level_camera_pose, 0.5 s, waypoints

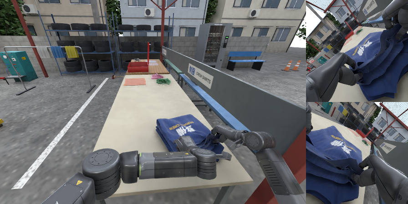R 338 493 479, -11 94 33, -31 -35 89, 2, tips 21 38 124, 21 56 127, 8 53 126, -12 44 120, -28 49 109. L 158 493 404, -4 94 35, 11 35 -93, 3, tips 19 -37 124, 22 -56 127, 9 -54 126, -13 -48 122, -27 -86 110. Base. Head -5 25. Camera 1383, 0 48 88, 100 0 0
R584623370489594533469465589002t500500500i500500500m500500500r500500500l500500500 L539623351496594535511535407003t500500500i500500500m500500500r500500500l500500500 B500500500 E500500

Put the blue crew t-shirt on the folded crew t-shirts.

R585624369489594533469466589000t501542475i497467484m497488493r500499499 L540624350496594535511535407000t502460476i497530485m496514492 E500503
